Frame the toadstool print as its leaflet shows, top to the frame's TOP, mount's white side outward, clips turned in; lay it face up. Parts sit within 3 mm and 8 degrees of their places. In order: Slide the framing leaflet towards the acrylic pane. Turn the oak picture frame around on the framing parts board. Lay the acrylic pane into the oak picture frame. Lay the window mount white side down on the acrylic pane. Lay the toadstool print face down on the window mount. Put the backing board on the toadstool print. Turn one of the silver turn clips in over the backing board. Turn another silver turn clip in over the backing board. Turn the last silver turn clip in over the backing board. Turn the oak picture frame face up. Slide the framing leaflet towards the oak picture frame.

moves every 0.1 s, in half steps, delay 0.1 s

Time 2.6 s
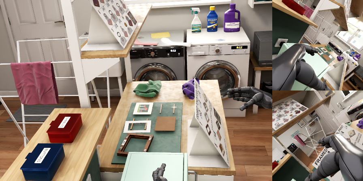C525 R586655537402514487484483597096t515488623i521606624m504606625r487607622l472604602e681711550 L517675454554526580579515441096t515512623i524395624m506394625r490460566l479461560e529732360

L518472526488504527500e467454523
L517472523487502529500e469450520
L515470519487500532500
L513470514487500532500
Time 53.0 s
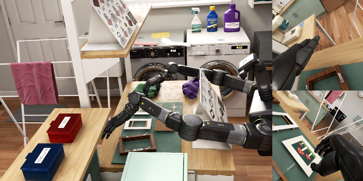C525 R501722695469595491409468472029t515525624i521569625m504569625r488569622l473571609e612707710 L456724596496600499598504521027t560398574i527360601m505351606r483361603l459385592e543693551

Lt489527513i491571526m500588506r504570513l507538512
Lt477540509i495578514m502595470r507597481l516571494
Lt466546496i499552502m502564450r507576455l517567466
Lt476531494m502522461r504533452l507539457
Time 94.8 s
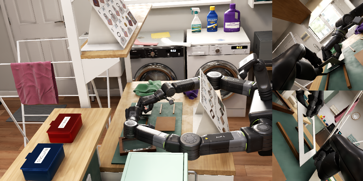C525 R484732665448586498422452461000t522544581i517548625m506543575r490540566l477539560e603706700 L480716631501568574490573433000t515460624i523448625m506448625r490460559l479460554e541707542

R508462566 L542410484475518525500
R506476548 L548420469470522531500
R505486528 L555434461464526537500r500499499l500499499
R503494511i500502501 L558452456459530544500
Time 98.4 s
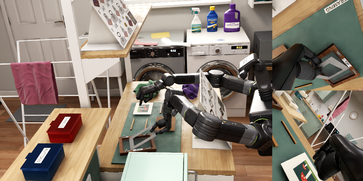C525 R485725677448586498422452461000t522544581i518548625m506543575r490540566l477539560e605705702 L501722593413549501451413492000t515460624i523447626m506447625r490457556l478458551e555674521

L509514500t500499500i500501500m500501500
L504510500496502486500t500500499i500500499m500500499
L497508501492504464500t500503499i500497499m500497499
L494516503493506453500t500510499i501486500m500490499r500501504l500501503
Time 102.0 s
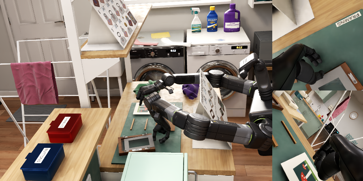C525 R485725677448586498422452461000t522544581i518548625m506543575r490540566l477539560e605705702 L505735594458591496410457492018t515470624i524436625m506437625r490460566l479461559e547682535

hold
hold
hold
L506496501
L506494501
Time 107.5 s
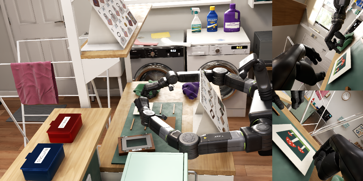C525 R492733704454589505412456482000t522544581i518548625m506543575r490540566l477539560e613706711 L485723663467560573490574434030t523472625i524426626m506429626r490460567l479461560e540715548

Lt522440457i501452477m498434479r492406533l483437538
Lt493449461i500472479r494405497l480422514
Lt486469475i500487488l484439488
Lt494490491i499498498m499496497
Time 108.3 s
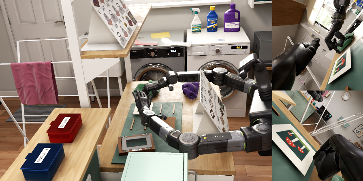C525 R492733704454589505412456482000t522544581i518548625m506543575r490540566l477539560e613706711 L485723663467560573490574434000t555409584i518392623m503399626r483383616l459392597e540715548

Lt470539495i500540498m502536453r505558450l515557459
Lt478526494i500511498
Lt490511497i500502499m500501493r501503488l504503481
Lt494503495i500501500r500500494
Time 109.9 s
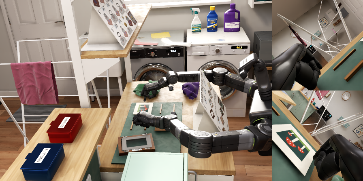C525 R492733704454589505412456482000t522544581i518548625m506543575r490540566l477539560e613706711 L478725616436572528562570465000t521456580i517452625m506456575r490460567l478461560e548693519

L468500390502432479500e501480512
L468500394501434480500
L472504408500440482500
L480518428501454485500
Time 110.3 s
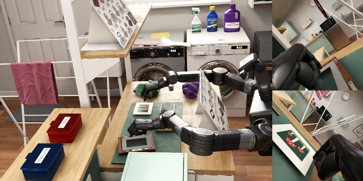C525 R492733704454589505412456482000t522544581i518548625m506543575r490540566l477539560e613706711 L471727589442582497581558507000t521456580i517452625m506456575r490460567l478461560e549689519

L486526454500470491500
L493526478500484496500e491508518
L498522495e493506512
L500518500e494506511
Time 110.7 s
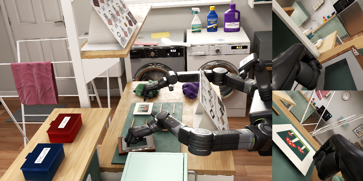C525 R492733704454589505412456482000t522544581i518548625m506543575r490540566l477539560e613706711 L469732580449585487582552522000t521456580i517452625m506456575r490460567l478461560e548691520

L500512500
L496504498
L494504494
L490502493
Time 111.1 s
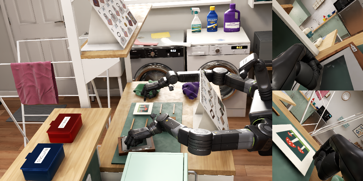C525 R492733704454589505412456482000t522544581i518548625m506543575r490540566l477539560e613706711 L468735580449585487582553523000t521456580i517452624m506456575r490460567l478461560e548692521

L492498494
L496490495
L503470506499502502500
L515450524500506504500
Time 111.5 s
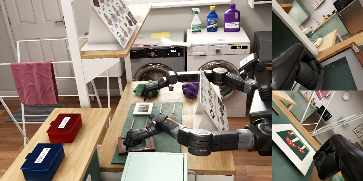C525 R492733704454589505412456482000t522544581i518548625m506543575r490540566l477539560e613706711 L466735579450585487582552522000t521456580i517453624m506456575r490460567l478461560e548692521

L528442549498514508500e500476516
L540442574498522512500e500474521
L542448582498526512500e500474525
L539454575499524511500
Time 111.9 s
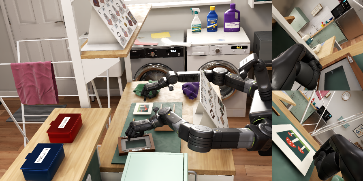C525 R492733704454589505412456482000t522544581i518548625m506543575r490540566l477539560e613706711 L472723591443581492581558512000t521456580i517452624m506456575r490460567l478461560e549686524

L529466556498516508500
L520476538499510506500
L512486520501506503500
hold
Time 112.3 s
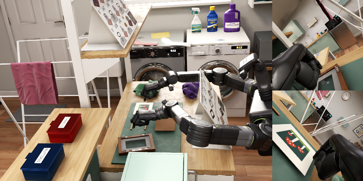C525 R492733704454589505412456482000t522544581i518548625m506543575r490540566l477539560e613706711 L477717601438578497578562503000t521456580i517452624m506456575r490460567l478461560e548684526

L503496499500502500500
hold
hold
Li500499500
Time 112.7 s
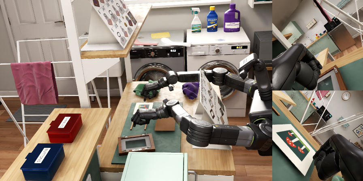C525 R492733704454589505412456482000t522544581i518548625m506543575r490540566l477539560e613706711 L477716602438578499578562502000t521456580i517452624m506456575r490460567l478461560e548684526

L502498501t500500508i499491503m500500504
Lt498508530i500472505m499496522
Lt496532543i502458503m499473543l501500500
Lt495551534i504458499m500448544
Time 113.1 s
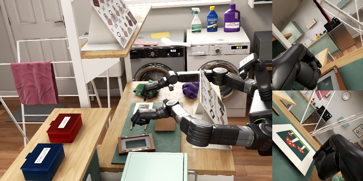C525 R492733704454589505412456482000t522544581i518548625m506543575r490540566l477539560e613706711 L477716602438578499578562502000t521456590i516442627m506457581r490460567l478461560e548684526

Lt496546516i506469496m501444528
Lt498529500i504480495m501461508
Lt499512497i503490497m501482500
hold
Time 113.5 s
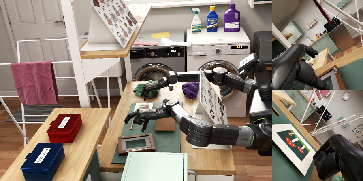C525 R492733704454589505412456482000t522544581i518548625m506543575r490540566l477539560e613706711 L477716602438578499578562502093t515508624i522399626m506400626r490460567l478461560e548684526

Lt500501500i501497499m500499500
L503496504499504502500
L504496509498508504500t500496501i501501500
L507496522500516504500t500495501
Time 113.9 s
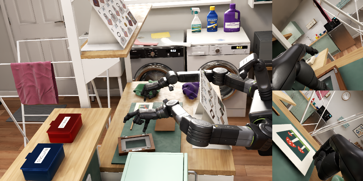C525 R492733704454589505412456482000t522544581i518548625m506543575r490540566l477539560e613706711 L477716603437578499578563500096t515512623i523397625m506394625r490460567l478461560e548684526

L507498533499524506500t500491502i500501500m500502500r500500499l501500499
L508496540498530508500t500495500i500499499m500503499l501500500e500504496
L510496544497534510500t500495500i500501499m500506500e501502494
L510494544499534511500t500497500i501505499m500510500
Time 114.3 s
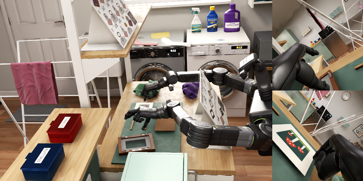C525 R492733704454589505412456482000t522544581i518548625m506543575r490540566l477539560e613706711 L478716609435575508575566488089t515504625i523403627m506396625r490460566l479461559e548685525

L509494543499534511500t500495500m500507500
L508496545498534508500t500495500m500510500
L508496545498534508500t500494500i500505499m500506500
L508494545499534511500t500496500i500508499m500505500
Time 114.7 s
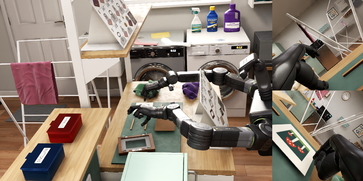C525 R492733704454589505412456482000t522544581i518548625m506543575r490540566l477539560e613706711 L480715620434571525563570468075t515498625i524408626m506408625r490460566l479461560e548687524

L506496544499534511500t500494500i500509499m500506500
L507496542497534510500t500496500i500503500e495510504
L508496545498534508500t500495500i500505500m500506500e494508511
L508496545500534509500t500496500i500505500m500505500e491518513
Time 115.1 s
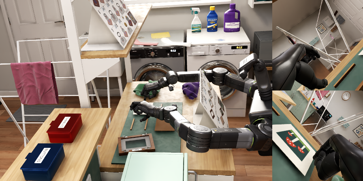C525 R492733704454589505412456482000t522544581i518548625m506543575r490540566l477539560e613706711 L481715630437567539548573452062t515492625i524416625m506414625r490460566l479461560e547690525

L508498545499534511500t500495500m500505500
L506500544497534510500t500496500i500505500m500505500
L505498546498534508500t500495500i500505500m500505500
L506498544500534509500m500505500
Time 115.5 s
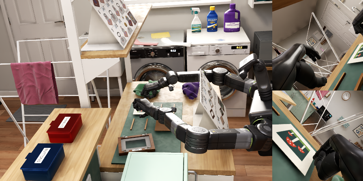C525 R492733704454589505412456482000t522544581i518548625m506543575r490540566l477539560e613706711 L482715641444564553530575441050t515487625i524423625m506420625r490460566l479461560e545694528

L506498544499534511500t500496500i500504500m500505500
L504498543499534511500t500496500i500503500m500505500
L505498546497534510500t500496500i500504500m500505500
L506504544498532508500t500495500i500504500m500505500
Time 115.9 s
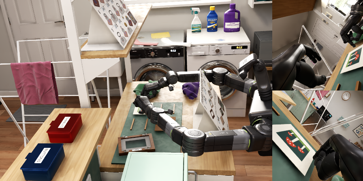C525 R492733704454589505412456482000t522544581i518548625m506543575r490540566l477539560e613706711 L484715651455561565509576435040t515482625i524428625m506427625r490460566l479461560e542702535

L507506542498528508500t500495500m500504500
L505518537499522506500t500495500
L506526535500518504500t500498500
L505530525501510503500t500493498i499504499m500504499r500500499l500499499
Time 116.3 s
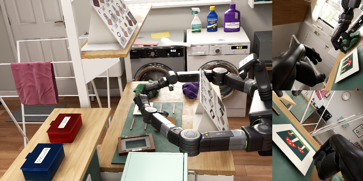C525 R492733704454589505412456482000t522544581i518548625m506543575r490540566l477539560e613706711 L485718660465560571493574434031t515477625i524431625m506431625r490460566l479461560e540709545

L503524515t500499500i499500500m501500500r501500500l500499500
L504512505t500494499i500502500m500502499r500500499l500500499
Lt500501501i501498501m500498501r500500501l500500501
hold
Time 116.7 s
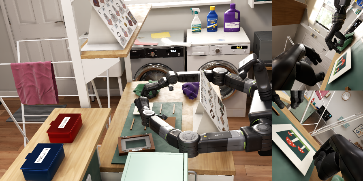C525 R492733704454589505412456482000t522544581i518548625m506543575r490540566l477539560e613706711 L485723663466560573490575434025t515473624i523433625m506433625r490460565l479461559e540713547

Li500499500
hold
L500498500500502500500t500501500
R503502499
R503508499 L503496499
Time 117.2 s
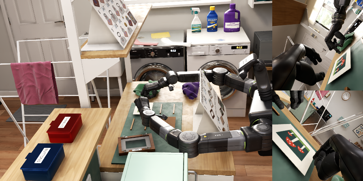C525 R492733704454589505412456482000t522544581i518548625m506543575r490540566l477539560e613706711 L485723663467560573490575434028t515474625i524432625m506432626r490460566l478461560e540713548

R503514499501500503500
R503516499
R503514499
R503508499
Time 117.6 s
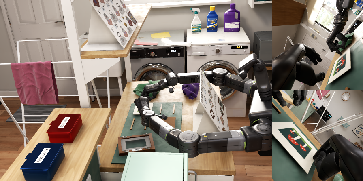C525 R492736704453588505413455482000t522544581i518548625m506543575r490540566l477539560e613708712 L485723663467560573490575434028t515475624i524432625m506432626r490460566l478461560e540713547

Ri499500500
hold
hold
hold
L504494509t500499500i500501500m500501500
